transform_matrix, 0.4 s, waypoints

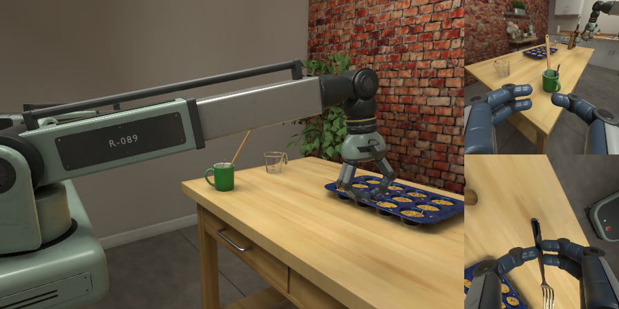R 674 -375 161, 9 -11 -99, -88 45 -13, 3, tips 0 -13 131, 12 7 130, -12 8 130. L 588 472 197, 55 -79 -29, -82 -57 -2, 26, tips 0 22 129, 12 -21 131, -12 -21 131. Camera 82 -785 421, 51 83 -23, 85 -53 -2
right matrix: -0.459 -0.884 0.092 0.674 -0.887 0.450 -0.108 -0.375 0.054 -0.131 -0.990 0.161; gripper: 0.003; thumb: 0.000 -0.013 0.131; index: 0.012 0.007 0.130; middle: -0.012 0.008 0.130
left matrix: 0.142 -0.824 0.548 0.588 -0.249 -0.566 -0.786 0.472 0.958 -0.025 -0.285 0.197; gripper: 0.026; thumb: 0.000 0.022 0.129; index: 0.012 -0.021 0.131; middle: -0.012 -0.021 0.131

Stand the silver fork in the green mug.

right matrix: -0.300 -0.930 0.211 0.670 -0.922 0.225 -0.315 -0.275 0.245 -0.289 -0.925 0.209; gripper: 0.000; thumb: 0.000 -0.006 0.127; index: 0.012 0.003 0.128; middle: -0.012 0.003 0.127
left thumb: 0.000 0.022 0.130
